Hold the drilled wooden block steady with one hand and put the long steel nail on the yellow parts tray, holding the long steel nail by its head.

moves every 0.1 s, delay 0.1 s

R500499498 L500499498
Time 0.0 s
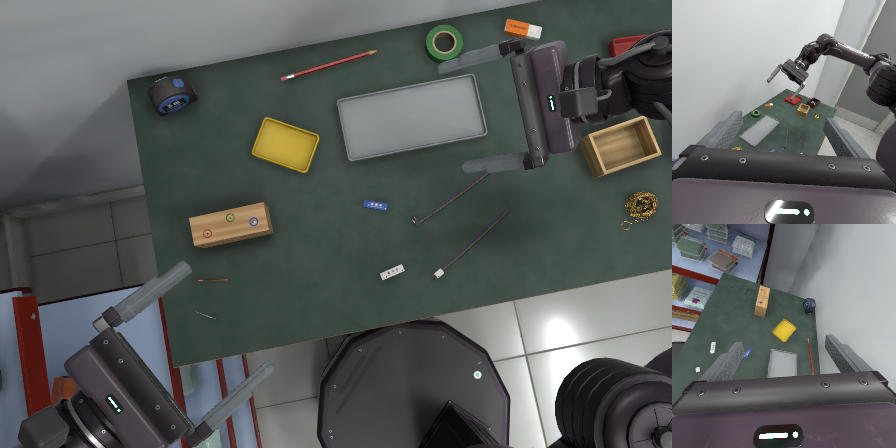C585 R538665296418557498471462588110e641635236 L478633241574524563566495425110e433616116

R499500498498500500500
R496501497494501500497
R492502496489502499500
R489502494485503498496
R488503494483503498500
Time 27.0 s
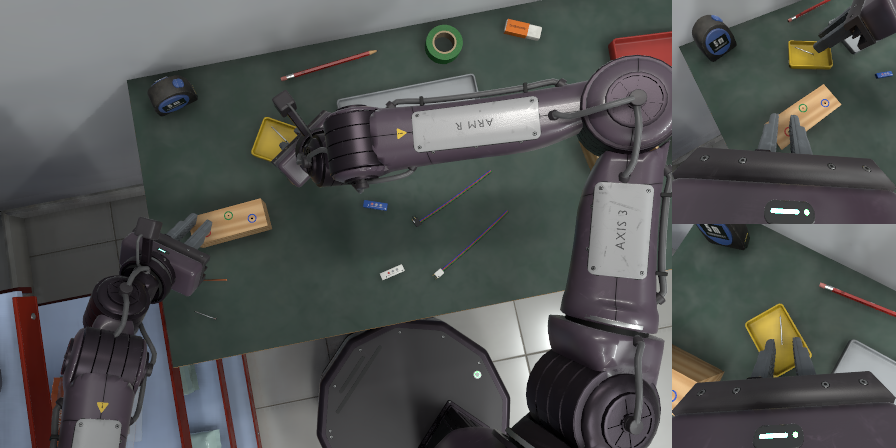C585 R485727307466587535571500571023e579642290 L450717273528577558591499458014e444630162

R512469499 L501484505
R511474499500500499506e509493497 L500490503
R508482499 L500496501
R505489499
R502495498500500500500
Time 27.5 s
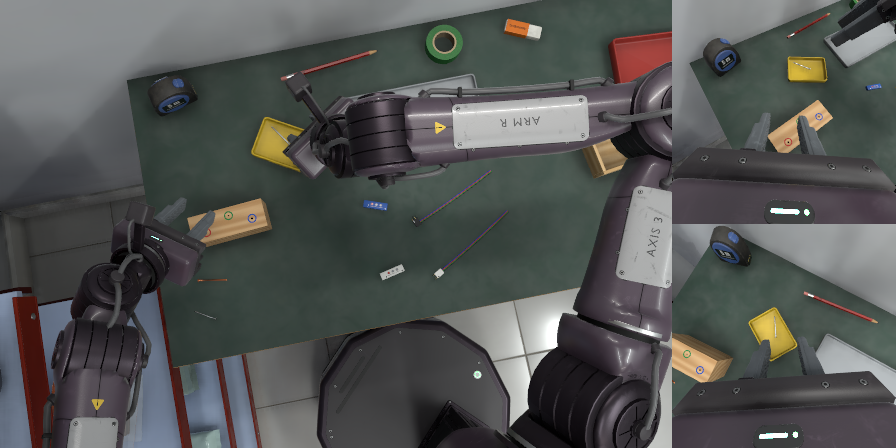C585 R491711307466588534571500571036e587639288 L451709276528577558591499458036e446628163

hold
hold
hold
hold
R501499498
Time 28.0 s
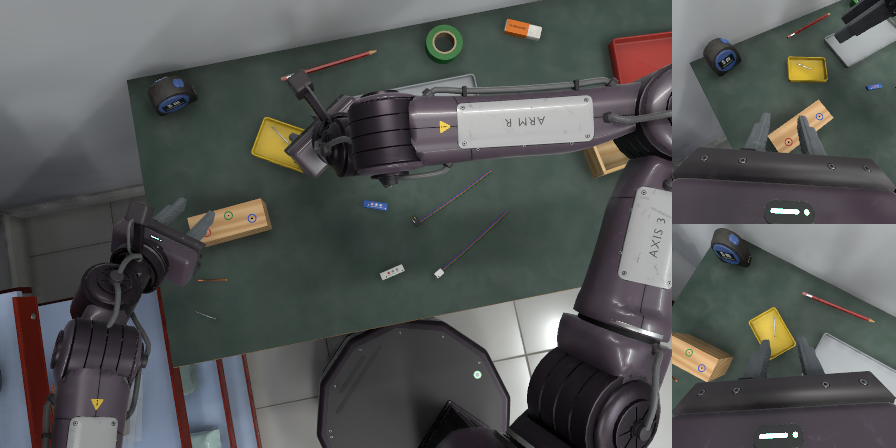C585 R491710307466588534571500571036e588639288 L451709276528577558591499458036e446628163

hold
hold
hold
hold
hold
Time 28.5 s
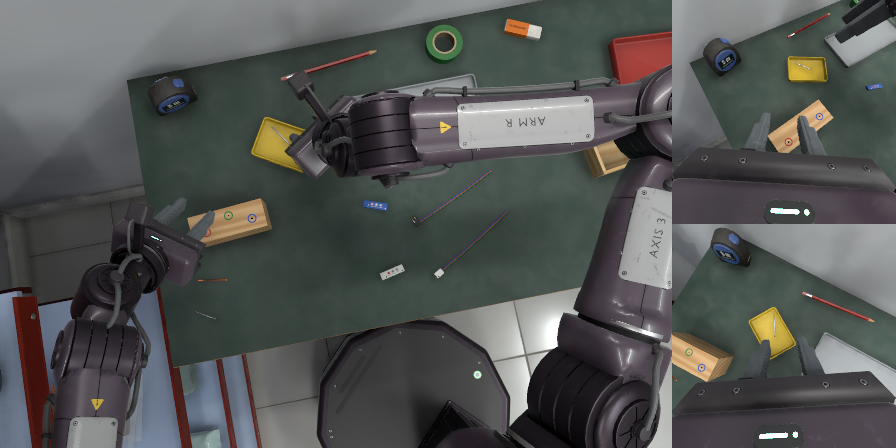C585 R491710307466588534571500571036e588639288 L451709276528577558591499458036e446628163

done
